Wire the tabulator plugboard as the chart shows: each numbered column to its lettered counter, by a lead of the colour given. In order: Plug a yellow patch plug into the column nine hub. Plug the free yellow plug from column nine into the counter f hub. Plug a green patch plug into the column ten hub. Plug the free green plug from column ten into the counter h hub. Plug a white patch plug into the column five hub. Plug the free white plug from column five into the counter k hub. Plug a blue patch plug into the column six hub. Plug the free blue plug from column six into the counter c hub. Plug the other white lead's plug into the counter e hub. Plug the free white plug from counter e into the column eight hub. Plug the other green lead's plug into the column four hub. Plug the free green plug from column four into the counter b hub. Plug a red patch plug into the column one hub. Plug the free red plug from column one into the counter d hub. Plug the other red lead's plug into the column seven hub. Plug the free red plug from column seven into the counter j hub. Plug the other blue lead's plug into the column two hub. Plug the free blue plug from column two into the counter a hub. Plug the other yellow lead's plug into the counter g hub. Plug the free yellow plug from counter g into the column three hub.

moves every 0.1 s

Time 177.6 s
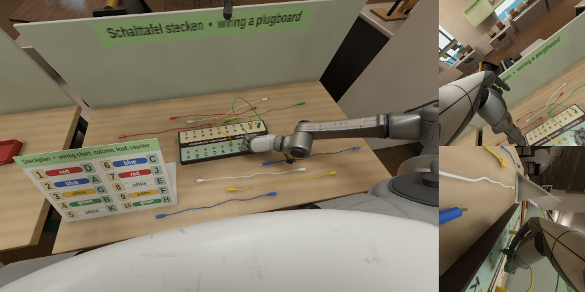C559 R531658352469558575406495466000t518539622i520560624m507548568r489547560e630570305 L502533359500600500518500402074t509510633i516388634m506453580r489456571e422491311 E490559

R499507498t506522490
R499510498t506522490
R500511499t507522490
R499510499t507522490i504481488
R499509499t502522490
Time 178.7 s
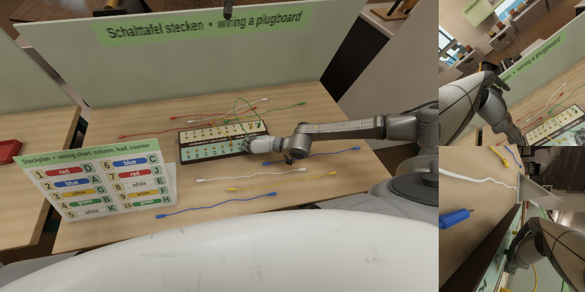C559 R531660352469558575406495466000t518538622i519560623m507548568r489547560e630572305 L502533359500600500518500402074t509510633i516388634m506453580r489456571e422491311 E490559

Rt502522490
Rt502522490
Rt502522490
Rt502522490
Rt502522490
Rt502522490
Rt502522490
Rt502522490
Rt502522490
Rt502522490
Rt502522490
Rt502522490
Rt502522490
Rt502522490
Rt502522490
Rt502522490
Rt503522490
Rt503522490
Rt503522490
Rt503522490
Rt503522490
Rt503522490
Rt503522490
Rt503522490
Rt503522490
Rt503522490
Rt503522490
Rt503522490
Rt503522490
Rt503522490
Rt503522490
Rt503522490
Rt503522490
Rt503522490
Rt503522490
Rt503522490
Rt503522490
Rt503522490
Rt503522490
Rt503522490
Rt503522490
Rt503522490
Rt503522490
Rt503522490
Rt503522490
Rt503522490
Rt503522490
Rt503522490
Rt503522490
Rt503522490
Rt503522490
Rt503522490
Rt503522490
R499499499t503522490
Rt503522490
Rt503522490
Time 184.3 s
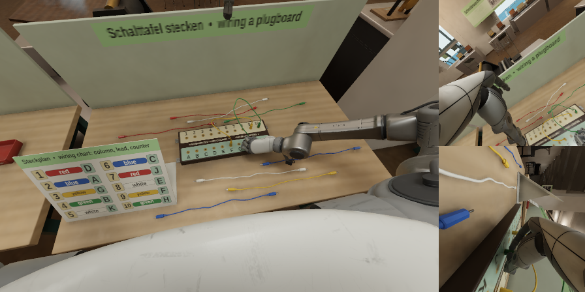C559 R531660352469558575406495466000t518538623i519560623m507548568r489547560e630572305 L502533359500600500518500402074t509510633i516388634m506453580r489456571e422491311 E490559

Rt503522490
Rt502516494i503486492
Rt501505498i501496498
Rt500499500i499500500
Ri498501500
Rt500499500i499501500
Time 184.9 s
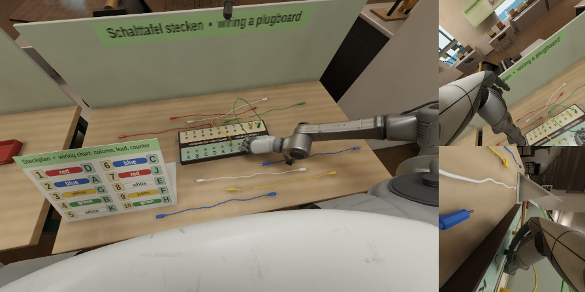C559 R531660352469558575406495466001t517537623i520561624m507548568r489547560e630572305 L502533359500600500518500402074t509510633i516388634m506453580r489456571e422491311 E490559

Rt500499500i499502500
Rt500496500i499504500
Rt499493500i498509500m500499504r500498504
Rt499493500i499509500m500499506r500499505
Rt499497500m500500506r500499506
Ri500502500m499500507r500499506
